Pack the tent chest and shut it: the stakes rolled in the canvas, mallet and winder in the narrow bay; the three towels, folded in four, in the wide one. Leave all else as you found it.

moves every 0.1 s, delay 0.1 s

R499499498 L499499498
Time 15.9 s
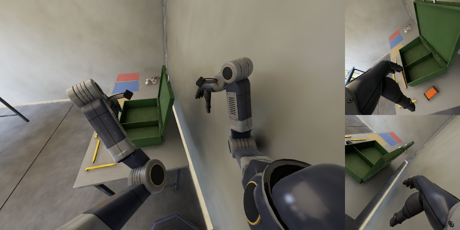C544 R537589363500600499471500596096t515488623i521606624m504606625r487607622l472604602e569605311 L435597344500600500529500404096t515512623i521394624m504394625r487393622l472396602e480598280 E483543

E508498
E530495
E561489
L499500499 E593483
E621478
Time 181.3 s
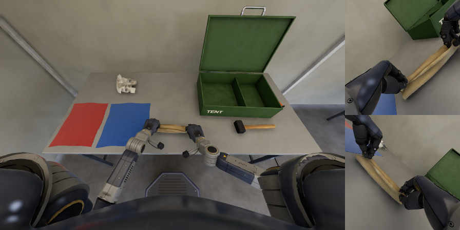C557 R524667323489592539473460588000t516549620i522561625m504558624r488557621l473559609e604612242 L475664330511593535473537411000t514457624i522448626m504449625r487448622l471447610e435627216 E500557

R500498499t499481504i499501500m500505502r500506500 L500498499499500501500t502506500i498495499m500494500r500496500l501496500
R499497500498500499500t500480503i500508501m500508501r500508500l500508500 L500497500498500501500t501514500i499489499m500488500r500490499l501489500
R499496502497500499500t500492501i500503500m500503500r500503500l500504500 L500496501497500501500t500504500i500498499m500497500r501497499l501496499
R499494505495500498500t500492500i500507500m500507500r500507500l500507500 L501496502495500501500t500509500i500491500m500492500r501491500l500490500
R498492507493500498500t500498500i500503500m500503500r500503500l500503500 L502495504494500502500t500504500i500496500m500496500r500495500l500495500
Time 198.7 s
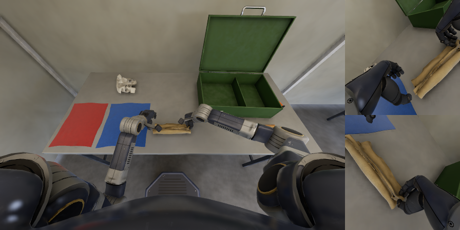C557 R526668333509597476467526591014t516534623i521562625m504564625r488560622l473562609e599599283 L468653332501600509479509403060t515491624i521416625m504416625r488415622l472413609e443632232 E500557

Rt500502500i500499500m501500500r500499500l500499500
Rt501509498i500495499m500499500r500499500
Rt500498500i500501500m499500500r500502500l500502500
Ri500502501m500500501
Rt499492502
Rr500501500
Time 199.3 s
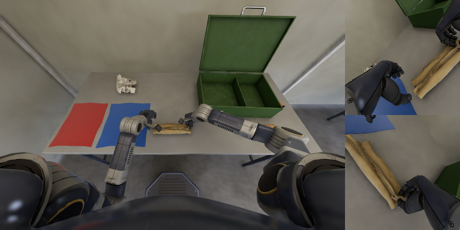C557 R526668333509597476467526591014t515534623i521562625m504563625r488563622l472565609e599599283 L468653332501600509479509403060t515491624i521416625m504416625r488415622l472413609e443632232 E500557

hold
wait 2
Rt500505500i500494500m500494500r500495500l500496500
hold
Rt500505500i500494499m500494499r500495500l500495500
Rt500504500i500494499m500494499r500495500l500496500
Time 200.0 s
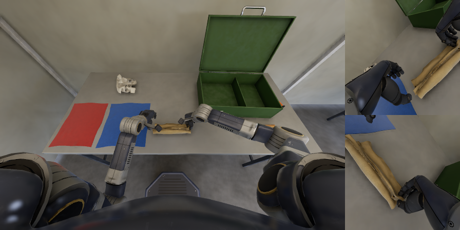C557 R526668333509597476467526591008t515535624i521558626m504558626r488559622l472562609e599599283 L468653332501600509479509403060t515491624i521416625m504416625r488415622l472413609e443632232 E500557

Rt500504500i500495500m500494500r500495500l500496500
Rt500504500r500495500l500495500
Rt500504500i500496500m500495500r500495500l500495500
Rt500505500i500494499m500494500r500495500l500495500
Rt500506500r500495500l500495500
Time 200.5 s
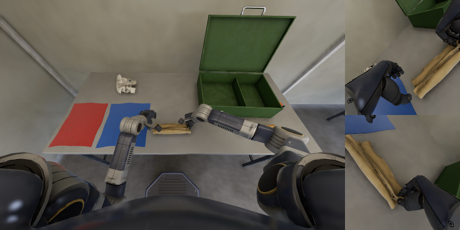C557 R526668333509597476467526591000t515539625i521552626m504550626r488551622l472554609e599599283 L468653332501600509479509403060t515491624i521416625m504416625r488415622l472413609e443632232 E500557

Rt500508499i500494498r500496500l500495500
Rt501509497i499495498m500497498
Rt502517494i498491497m500494497
Rt502524490i498487495m500492495
Rt503525490i498486495
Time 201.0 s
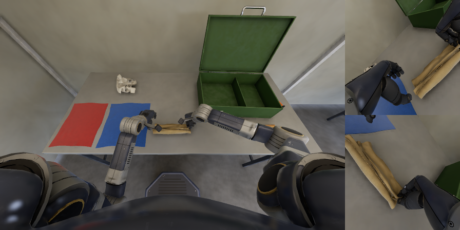C557 R526668333509597476467526591000t514539625i521551626m503549626r488547622l472549609e599599283 L468653332501600509479509403060t515491624i521416625m504416625r488415622l472413609e443632232 E500557

hold
hold
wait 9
R500497501
R500495502
R499493502
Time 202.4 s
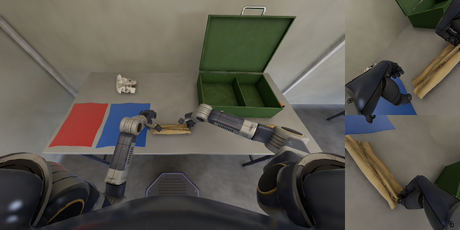C557 R526667334509597476468526591000t514540625i520551626m503548626r488547622l472549609e599599284 L468653332501600509479509403060t515491624i521416625m504416625r488415622l472413609e443632232 E500557

R499492502e501494505
R500492502
R500492503
R499493502
R499495501
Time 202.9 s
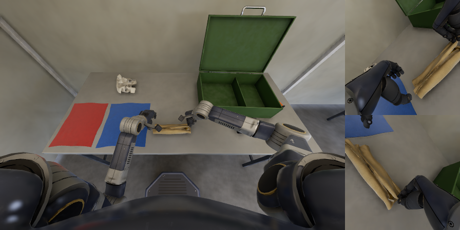C557 R526663336509597476468526591000t514540625i520551626m503548626r488547622l472549609e599597286 L468653332501600509479509403060t515491624i521416625m504416625r488415622l472413609e443632232 E500557

R500497500
hold
R500499499
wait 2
R499496499501500500500t504527488i500485494m502493496
R499491499502501501500t504529487i500484493m502492496
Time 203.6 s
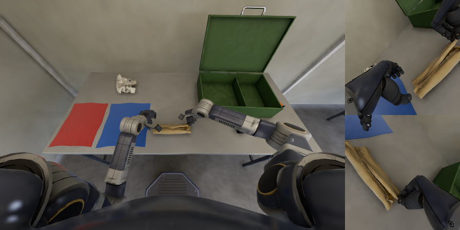C557 R526662336509597476467526591000t514540625i520551626m503548626r488547622l472549609e599596286 L468653332501600509479509403060t515491624i521416625m504416625r488415622l472413609e443632232 E500557

R499487499503502501500
R499486499503503501500t504530487i498484493
R499486499504503501500
R499486498504503501500
R498488498503502501500
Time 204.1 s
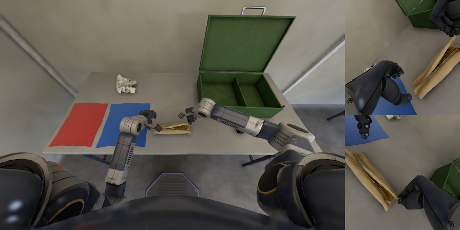C557 R526656336506598481471520593000t513540625i518550625m503548626r488547622l472549609e600596285 L468653332501600509479509403060t515491624i521416625m504416625r488415622l472413609e443632232 E500557

R498490499502502500500e501497502
Re501496503
R500498499
hold
hold
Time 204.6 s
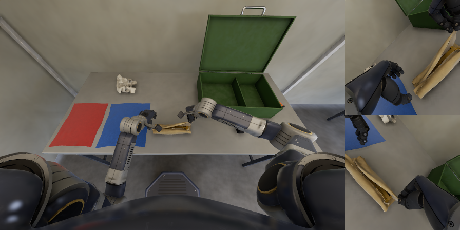C557 R525652336505599484473517595000t513539625i518550625m503548626r488547622l472549609e601595285 L468653332501600509479509403060t515491624i521416625m504416625r488415622l472413609e443632232 E500557

hold
hold
hold
hold
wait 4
R500499505
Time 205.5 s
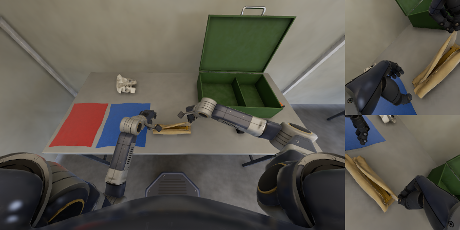C557 R525652336505598483473517595000t513539625i518550625m503548626r488547622l472549609e601595285 L468653332501600509479509403060t515491624i521416625m504416625r488415622l472413609e443632232 E500557

R500498510
R500498513
R500499515
R501500515
R501502514
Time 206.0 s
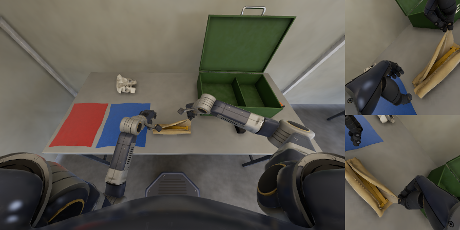C557 R525652342505598483473518595000t513539625i518550625m503548626r488547622l472549609e599594287 L468653332501600509479509403060t515491624i521416625m504416625r488415622l472413609e443632232 E500557

R501504512
R500504510
R500502505
hold
R500499499
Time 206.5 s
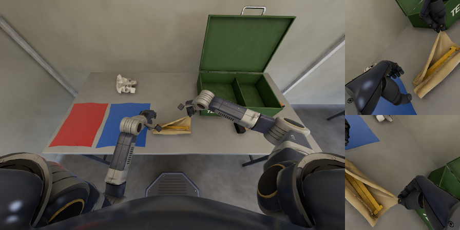C557 R526654348505598483473517595000t513539625i518550625m503548626r488547622l472549609e597594289 L468653332501600509479509403060t515491624i521416625m504416625r488415622l472413609e443632232 E500557

hold
hold
hold
hold
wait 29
R500501502e500497503 L508503503498499500500t500498500i500501500r500503500l500503500
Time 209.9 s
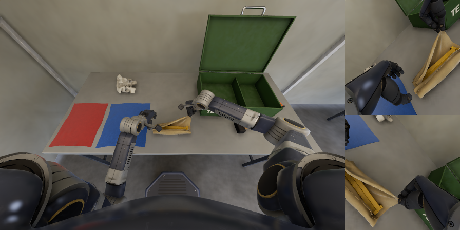C557 R526654348505598483473517595000t513539625i518550625m503548626r488547622l472549609e597594289 L468653332501600509479509403060t515491624i521416625m504416625r488415622l472413609e443632232 E500557

R501502506 L517507506496499501500t500492500i500505500m500502500r500507500l500507500
R502503508 L523510509494499501500t500497500i500504500m500503500r500503500l500504500
R501503508 L525512510493499501500t500495500i500506500m500509500r500505500l500506500
R501502506 L523513509493498502500t500496500i500505500m500505500r500505500l500505500
R500501503 L519513506493498502500t500492500i500509500m500508500l500506500
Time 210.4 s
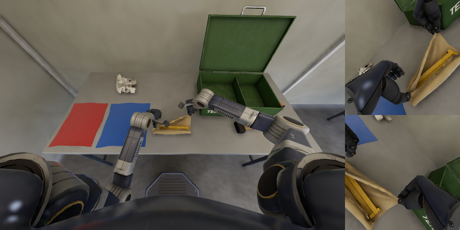C557 R526655351505598483473517595000t513539625i518550625m503548626r488547622l472549609e596593291 L478658336500600499481499402049t515486624i521421625m504421625r488421622l472420609e448633244 E500557

R500500501 L514513504492497501500t500496500i500504500r500505500l500506500
L509514502493497501500t500497500i500504500m500505500r500505500l500505500
L505513501496498500500t500497500i500504500m500505500r500505500
L502511500498499500500t500496500
L500509500499499500500t500499500i501500500m501500500r500502500
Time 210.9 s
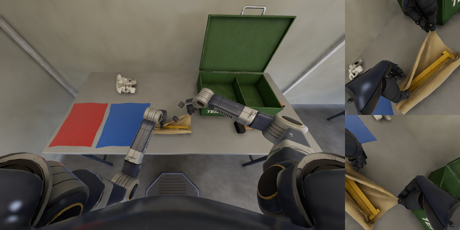C557 R526656352505598483473517595000t513539625i518550625m503548626r488547622l472549609e596593291 L484665338498599487485487402034t515479624i521429625m504429625r488429622l472428609e452632249 E500557

L500508500t500491498i500503499m500502499
L500506500t500498500i500500501m500501500
L499504499t500493499i500503500m500502500r500505500l500505500
L499502499t501487497i500507499m500504499
Lt501485496i500509498m500505499r500506500l500506500
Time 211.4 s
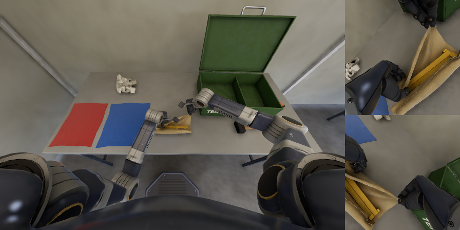C557 R526656352505598483473517595000t513539625i518550625m503548626r488547622l472549609e596593291 L484669338498599486486486402025t515472624i521432625m504432625r488432622l472431609e452632249 E500557

Lt501493498i500505499
Lt500501501i500501500r500504500l500504500
Lt499506503i500498501m500501501r500503500
Lt499506502m500500501
Lm500501501r500502500l501502500
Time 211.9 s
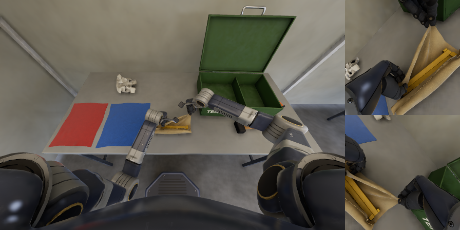C557 R526656352505598483473517595000t513539625i518550625m503548626r488547622l472549609e596593291 L484669338498599486486486402013t516465623i521438624m504436625r488439622l472437609e452632249 E500557

Lr500502500l501502500
hold
Lt501494499i500503499m500502499l500501500
Lt501485496i500508498m500504498
Lt502479493i500511497m500506498
Lt502483493i500509497m500506498r500501500l500501500
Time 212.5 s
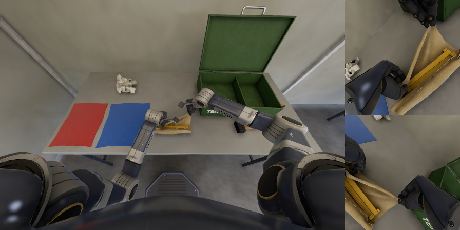C557 R526656352505598483473517595000t513539625i518550625m503548626r488547622l472549609e596593291 L484669338498599486486486402003t516459621i521442623m504440624r488441622l473439609e452632249 E500557

Li499508498m500505499r500502500l500502500
Lt502489495r500503500l500503500
Li499509497m500502500r500503500l500503500
Lt502488495i500510497m500503500r500503500
Ll500502500
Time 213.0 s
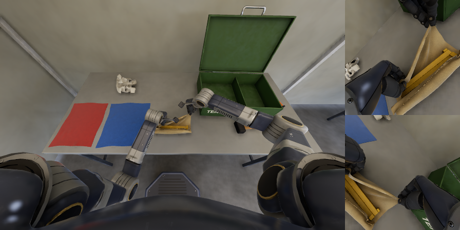C557 R526656352505598483473517595000t513539625i518550625m503548626r488547622l472549609e596593291 L484669338498599486486486402000t515455620i520443624m504445623r488444622l472442609e452632249 E500557

R499499497501498501500 L500496500500503500500t502487495i500511497r500502500l500502500
R499499494502495501500 L500492501501507500500t502486494i499512496m500503499r500502500l500502500
R499499491502493501500 L500489502502509500500m500504499l500502500
R499498489502493501500 L499487502502510500500t502486494r500502500l500502500
R499497488502493501500 L499486502502510499500t502485494i499513496
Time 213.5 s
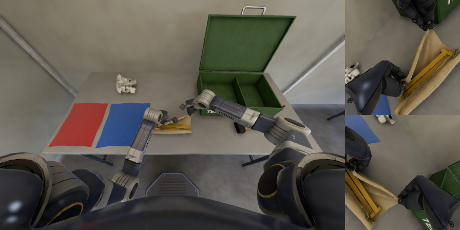C557 R526655350505599486467515593000t512539625i518550625m503548626r488547622l472549609e598594289 L484666339497599488478488403000t516455621i521443625m504446624r488447622l472445609e452632250 E500557

R499497487502493500500 L499486502502510499500i499513495
R499498487502494500500 L499488501503509499500i499514495m501504498r500501500l500501500
R498498488502495501500e507498493 L499490501503508498500t502484493m501505498r500501500l500502500
R499498491501497501500 L499494500502505499500
Li499515494r500501500
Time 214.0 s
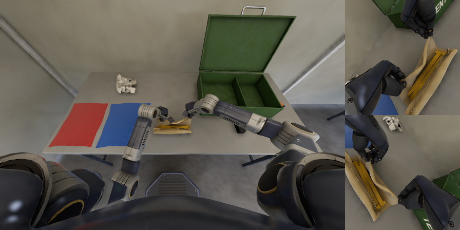C557 R526655344505599491456511589000t512539625i518550625m503548626r488547622l472549609e602594284 L484660341497600493460493409000t516454621i521443626m504446624r488449622l472447609e452632251 E500557

Lr500501500
Lt502484492
hold
hold
hold
R500496496502501501500 L498496497501500499500
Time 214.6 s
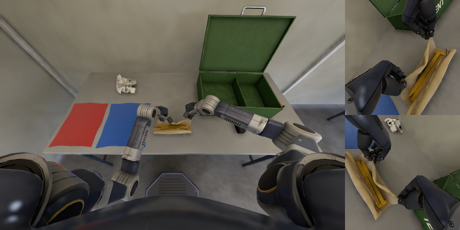C557 R526654344505599490455511589000t512539625i518550625m503548626r488547622l472549609e602594284 L484659341497600494459493409000t516454622i522443626m504447624r488450622l472448609e452632251 E500557

R501493493504502502500 L496493495502499499500
R501492490505503502500 L494491493503498498500
R501491489505504502500 L494491492504498498500
R500491489505504502500 L495491492504498498500
R500492489505503502500 L496492492503498499500
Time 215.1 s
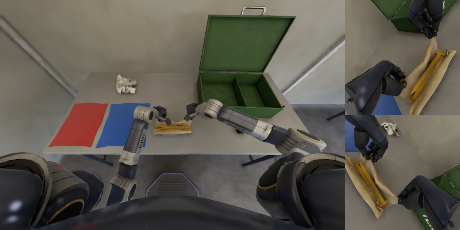C557 R526651340501600498460502592000t512539625i518550625m503548626r488547622l472549609e605597277 L482656338500600499462499408000t516454622i522443626m504447624r488450622l472448609e449633246 E500557

R500494487504503502500 L497492491504498499500
R500494487504503501500 L497493490504499499500
R500495486504502501500e503504488 L498494489503499498500
R500495487503502501500 L498494490503499498500
R500496489502502501500 L498495491503499499500
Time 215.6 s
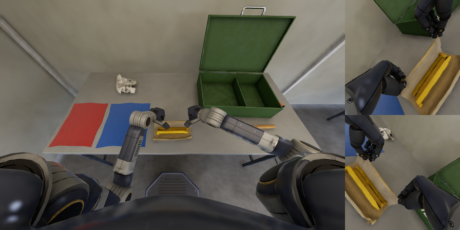C557 R526648334498600505464494593000t512539625i518550625m503548626r488547622l472549609e607600270 L481652334502600505464505407000t516454622i522443626m504447624r488450622l472448609e446633240 E500557

R499497491502501501500 L499496493502499499500
R499498494 L500498496
L500499498
hold
hold
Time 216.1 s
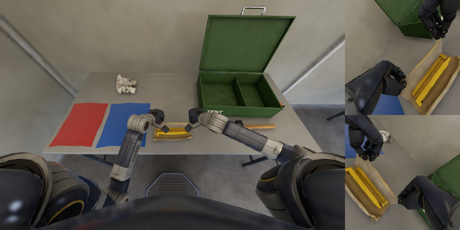C557 R526647331497600508466491594000t512539625i518550625m503548626r488547622l472549609e608602266 L480651332503600508466509407000t516454621i522443626m504447624r488450622l472448609e445633237 E500557

hold
R500499499
hold
hold
hold
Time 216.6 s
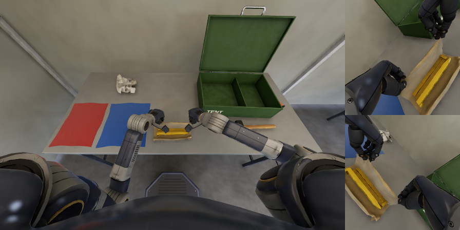C557 R527647331497600508466491594000t513539625i518550625m503548626r488547622l472549609e608602266 L480651332503600508465509407000t516454621i522443626m504447624r488450622l472448609e445633237 E500557

R499501506499501499500 L499501505499499501500
R499503512497502499500 L499503511498498501500
R500505518496502499500 L500505516496498501500
R500506521496502498500 L500506518495498502500
R500507521496502498500 L500507518496498502500
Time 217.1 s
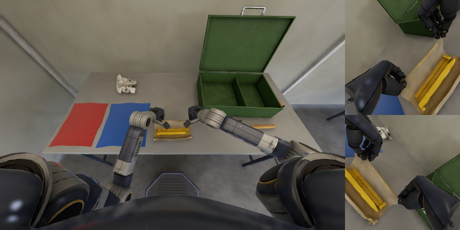C557 R527648337499600504468496595000t513539625i518550625m503548626r488547622l472549609e605601273 L481653337502600503468504405000t516454621i522443626m504447624r488450622l472448609e449633245 E500557

R499509520496502499500 L499509517496498501500
R499511519496502499500e491495519 L499512517496498501500
R500513519496502499500 L500515517497498501500
R500514518497502499500 L500516515497498501500
R499515516498502499500 L500517513497498501500
